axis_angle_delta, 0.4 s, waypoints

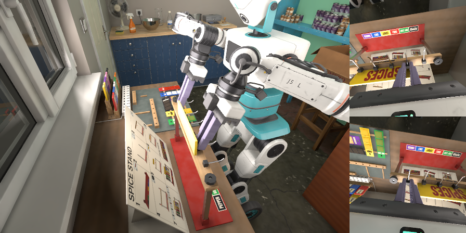R 431 98 267, 34 -2 -94, 5 100 0, 13. L 441 337 268, 36 -1 -93, 4 100 0, 13. Base. Camera 605 701 664, -19 -78 -60, -97 26 -3

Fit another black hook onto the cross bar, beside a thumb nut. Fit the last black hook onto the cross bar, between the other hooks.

right position: 0.0 0.0 -1.1; rotation: 0.14 0.77 -0.62 0.3; gripper: 0.0
left position: 0.0 0.0 -1.1; rotation: -0.06 0.74 -0.67 0.7; gripper: 0.0
